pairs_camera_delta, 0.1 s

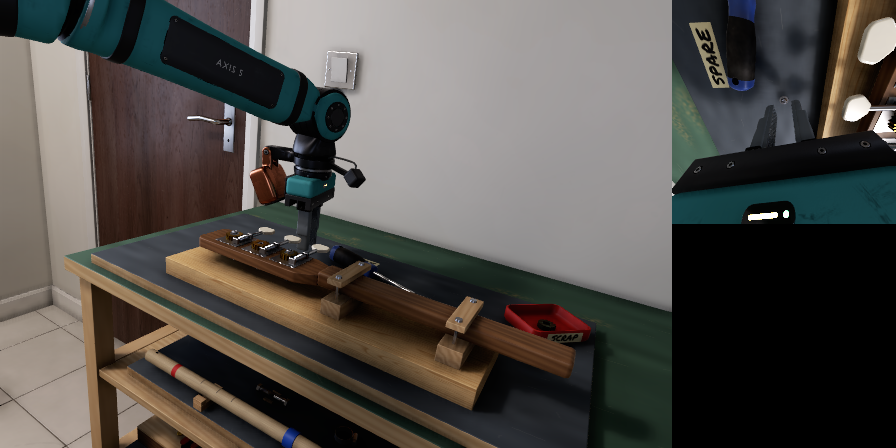R -53 30 788, -11 95 30, -35 25 -90, 22. Camera 335, 11 -95 -30

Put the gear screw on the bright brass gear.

position x=+0 y=+3 z=+1
